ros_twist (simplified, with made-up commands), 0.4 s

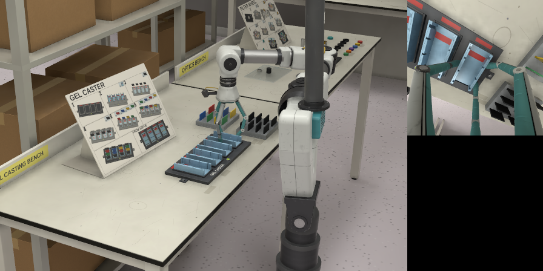R 342 -418 931, 0 1 -100, -22 -98 -1, 64, tips 0 -47 199, 28 18 198, -29 19 199. Base. Camera -172 1802 1953, 24 -88 -41, -96 -27 1

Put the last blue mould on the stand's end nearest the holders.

twist: {linear: {x: 0.000, y: 0.000, z: 0.000}, angular: {x: 0.00, y: 0.00, z: 0.00}}
gripper: {position: 0.063}
thumb: {thumb_x: 0.000, thumb_y: -0.061, thumb_z: 0.010}
index: {index_x: 0.007, index_y: 0.037, index_z: 0.005}
middle: {middle_x: -0.014, middle_y: 0.042, middle_z: 0.006}
cmd_vel: {linear: {x: 0.000, y: 0.000}, angular: {z: 0.000}}
